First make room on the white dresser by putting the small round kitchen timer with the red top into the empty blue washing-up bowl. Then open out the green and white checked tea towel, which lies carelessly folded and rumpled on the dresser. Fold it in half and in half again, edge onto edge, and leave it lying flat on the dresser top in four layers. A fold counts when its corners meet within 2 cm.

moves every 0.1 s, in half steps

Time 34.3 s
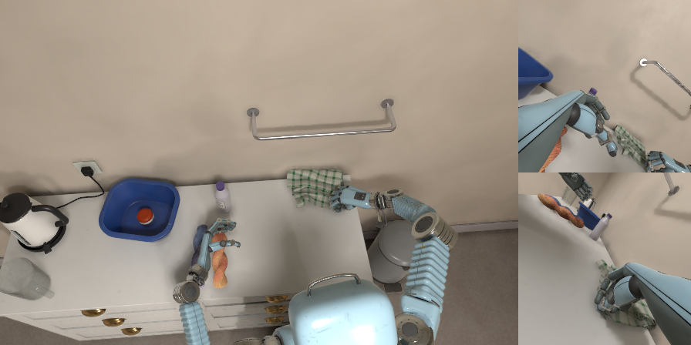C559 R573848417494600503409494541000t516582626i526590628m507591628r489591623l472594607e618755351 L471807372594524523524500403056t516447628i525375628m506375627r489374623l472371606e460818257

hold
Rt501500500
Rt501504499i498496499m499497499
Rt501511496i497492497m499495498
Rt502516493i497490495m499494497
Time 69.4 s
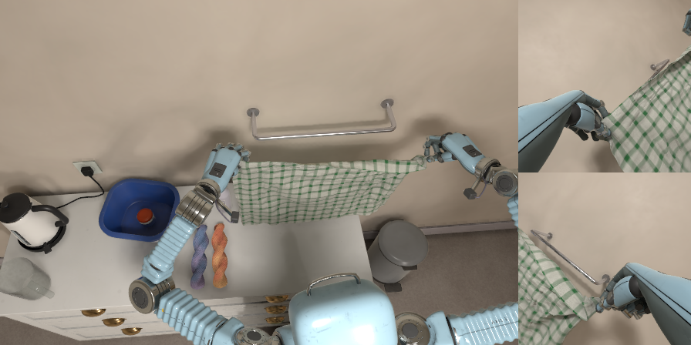C559 R620736405477596518464475590000t518579626i518595626m507566581r491564558l478562551e657718292 L480732396513594532467534412000t516416625i525409628m507406629r489410622l472407607e423757313

hold
hold
hold
hold
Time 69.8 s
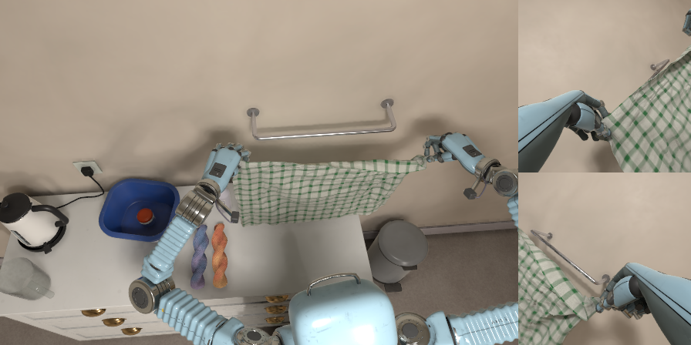C559 R620736405477596518464475590000t518579626i518595626m507566581r491564558l478562551e657718292 L480732396513594532467534412000t516416625i525409628m507406629r489410622l472407607e423757313

hold
hold
hold
hold
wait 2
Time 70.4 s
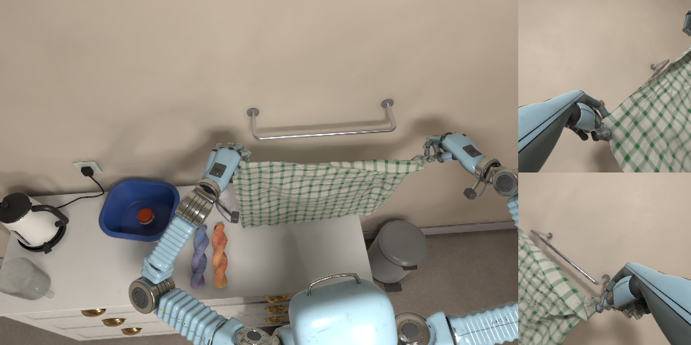C559 R620736405477596518464475590000t518579626i518595626m507566581r491564558l478562551e657718292 L480732396513594532467534412000t516416625i525409628m507406629r489410622l472407607e423757313

hold
hold
hold
hold
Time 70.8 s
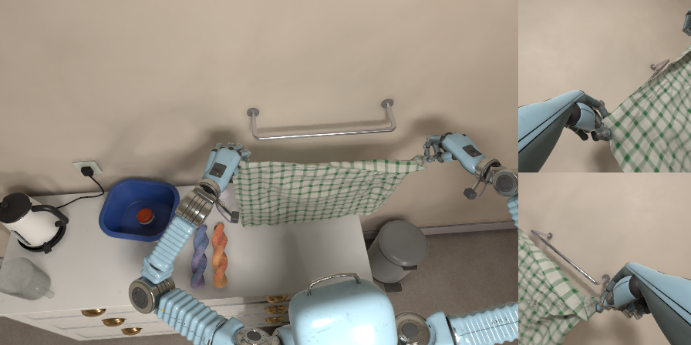C559 R620736405477596518464475590000t518579626i518595626m507566581r491564558l478562551e657718292 L480732396513594532467534412000t516416625i525409628m507406629r489410622l472407607e423757313

hold
Re502502500
Re502504500
Re502504500
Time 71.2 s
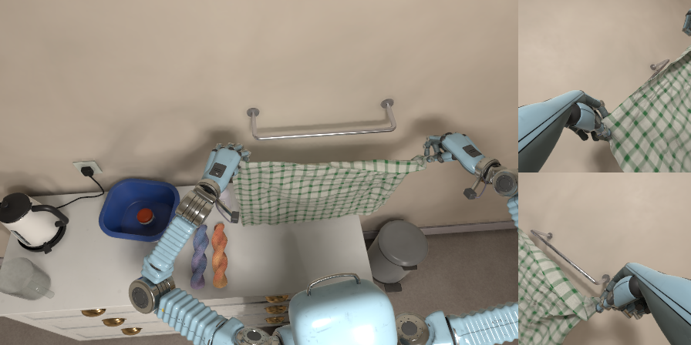C559 R620736405477596518464475590000t518579626i518595626m507566581r491564558l478562551e657718292 L480732396513594532467534412000t516416625i525409628m507406629r489410622l472407607e423757313

R500498498500498500500e502504500
Re503504503
R498500500e509538514
Re512554519
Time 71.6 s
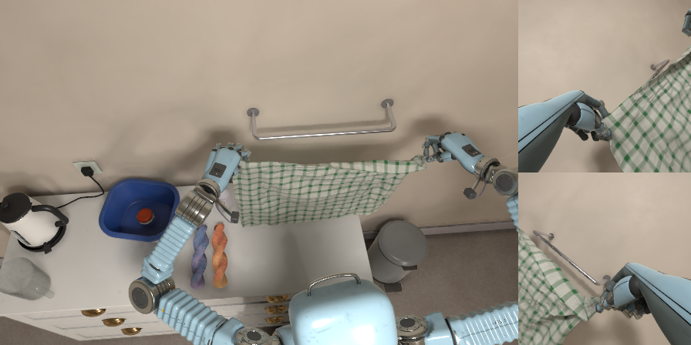C559 R619736405478596517463475589000t518579626i518595626m507566581r491564558l478562551e657720294 L480732396513594532467535412000t516416625i525409628m507406629r489410622l472407607e423757313

Re514566519
Re511570523
Re506568530
Re500570537
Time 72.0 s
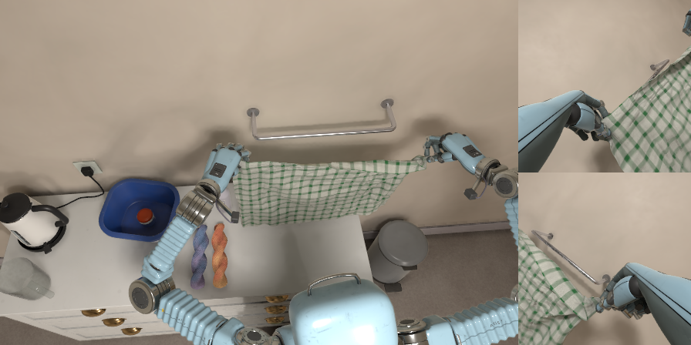C559 R620736405477596518464475590000t518579626i518595626m507566581r491564558l478562551e660735299 L480732396513594532467534412000t516416625i525409628m507406629r489410622l472407607e423757313

Re495568540
Re489566543
R500498500e481568551
Re474564554
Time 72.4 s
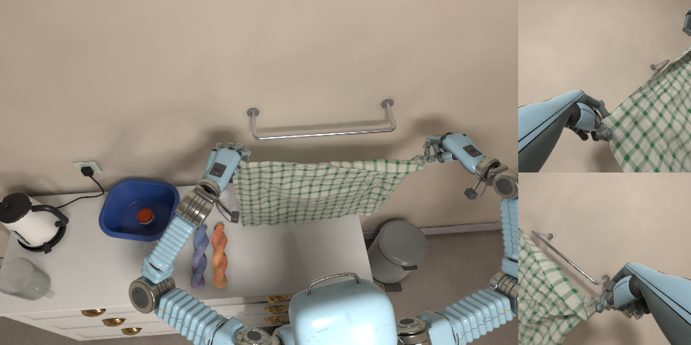C559 R620736405477596518464474590000t518579626i518595626m507566581r491564558l478562551e657750309 L480732396513594532467534412000t516416625i525409628m507406629r489410622l472407607e423757314

hold
Re494512511
hold
L500498498
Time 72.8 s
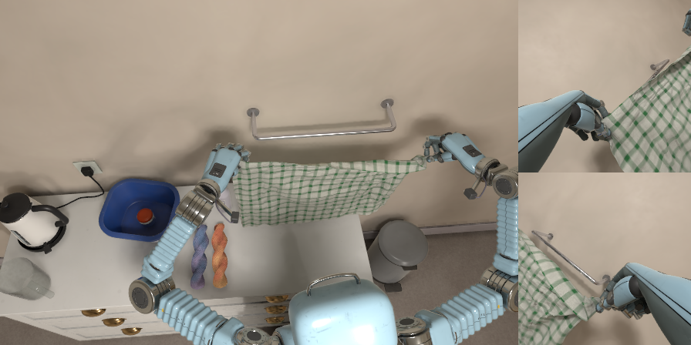C559 R620736405477596518464474590000t518579626i518595626m507566581r491564558l478562551e655755313 L480732396513594532467534412000t516416625i525409628m507406629r489410622l472407607e423757313

hold
hold
hold
hold
hold
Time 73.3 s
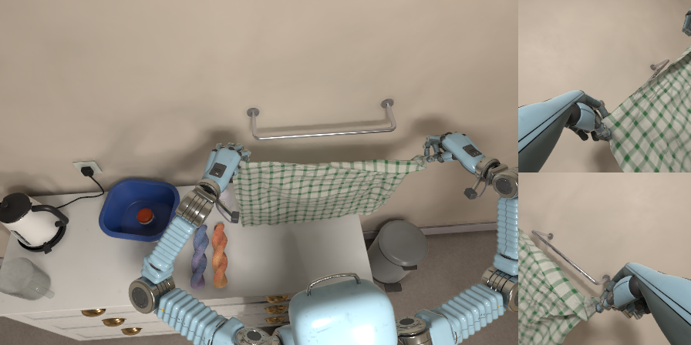C559 R620736405477596518464475590000t518579626i518595626m507566581r491564558l478562551e655755313 L480732396513594532467534412000t516416625i525409628m507406629r489410622l472407607e423757313

R500500498
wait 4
R500500500 L500500500
R499510506 L499510506
R499520514 L497520514
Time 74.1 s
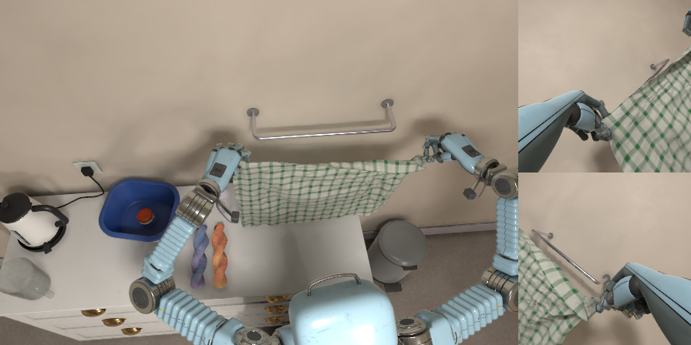C559 R620737406477596518464475590000t518579626i518595626m507566581r491564558l478562551e655755313 L480733397513594532467534412000t516416625i525409628m507406629r489410622l472407607e423757313

R499534524 L497534524
R499544531 L496542530
R501550525 L496548526
R499552512500498498500 L497550512500502502500
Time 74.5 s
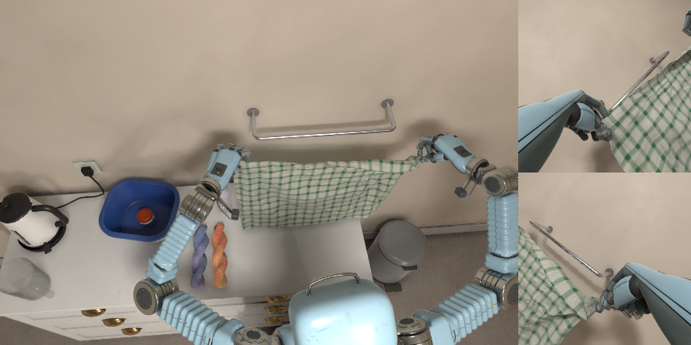C559 R620747412477596518463475590000t518579626i518595626m507566581r491564558l478562551e653760315 L479743402513594532466534412000t516416625i525409628m507406629r489410622l472407607e424763313

R501556484499492496500 L500556484497508503500
R503560458499488494500 L502562455495514505500
R503564441497486493500 L503566437495516505500
R504566435497484493500 L504568433492516507500e488538442
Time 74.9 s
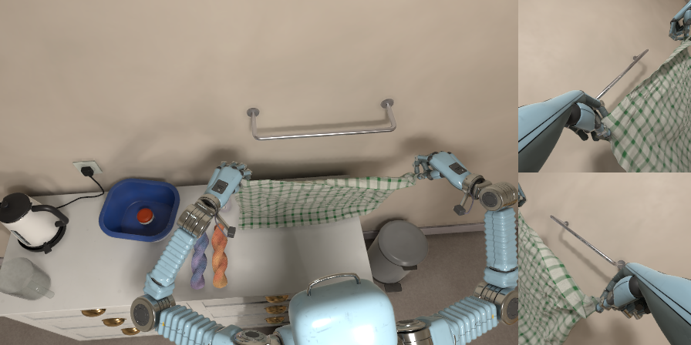C559 R621761403480597515454477586000t518579626i518595626m507566581r491564558l478562551e654768307 L480757392512595527457530415000t516416625i525409628m507406629r489410622l472407607e422770304

R504566435495482493500 L504568433492518507500
R504566435495482493500 L504568433492518507500
R502566435495484493500 L504570433490518506500
R502566433496484491500 L504570433490518506500
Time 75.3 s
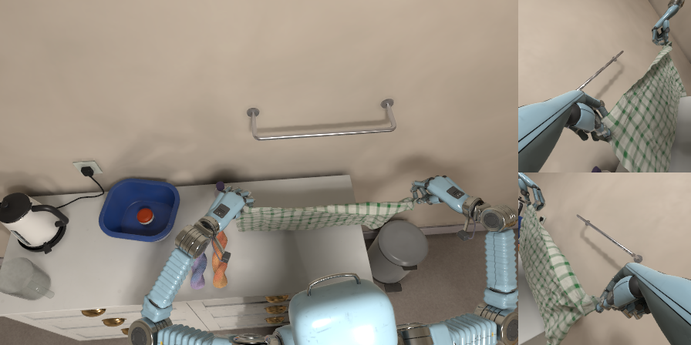C559 R621774390483598511445481581000t518579626i518595626m507566581r491564558l478562551e655778295 L481771379511597521446524419000t516416625i525409628m507406629r489410622l472407607e420778290

R504566435496482491500 L504568433492516507500
R504566435495482493500 L505568431492516507500
R504564435495484493500 L505566431490516506500
R504562435497486493500 L504564433493516505500
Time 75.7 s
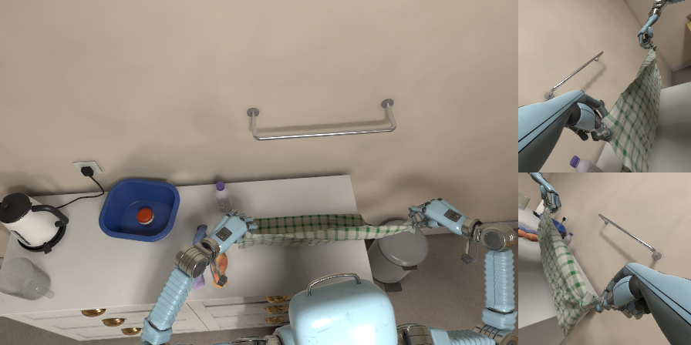C559 R622789376488599507434486574000t518579626i518595626m507566581r491564558l478562551e653785283 L482786365509598515436517425000t515416624i525409628m507405629r489410622l472407607e420784275

R504560435497488495500 L504562433493514505500
R503558437497490495500 L504562435493512505500
R503556437497490495500 L504560435495510505500e521522431
R503556439497490495500 L504558435495510503500
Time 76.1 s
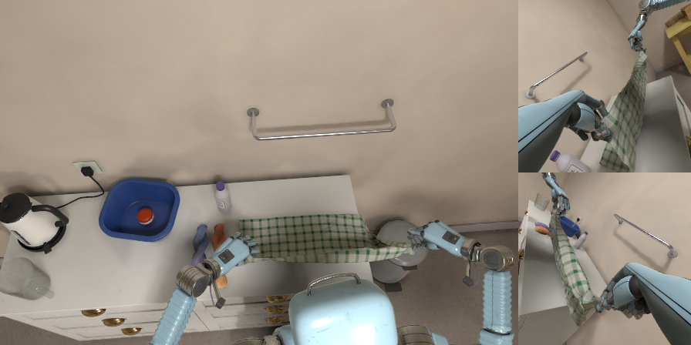C559 R623803360491599505428490568000t518579626i518595626m507566581r491564558l478562551e649791270 L483801348507599511428512431000t515416624i525409628m507405629r489410622l472407607e424789259

R503556437497488495500 L504558435495512503500
R505556438497488495500 L504560435495512503500
R505556438497490495500 L504560435493510505500
R503556437497490495500 L504558435493510505500
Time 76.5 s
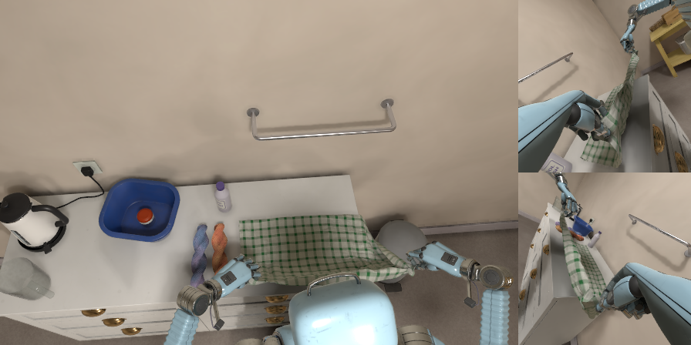C559 R624815347494600503423493563000t518579626i518595626m507566581r491564558l478562551e645794258 L484814334505600507423508437000t515415624i525409628m507405629r489410622l472407607e430791243

R503556437497490495500 L504558435495510503500
R505554438497490495500 L504560435495512503500
R505554438497490495500 L504560435495512505500
R503556439497490495500 L504560435495510505500
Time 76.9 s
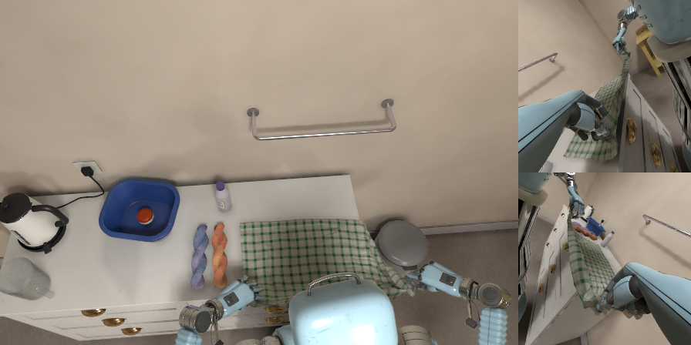C559 R625826335497600502419496558000t518579626i518596626m507566581r491564558l478562551e639796247 L485825321503600504419505442000t515415624i525409628m507405629r489410622l472407607e436789229

R503556441497490495500 L503558437495510505500
R504550444499490496500 L503552441495510503500e527488461
R505538458499492496500 L503540458495508503500e520494474
R504524474 L502526474
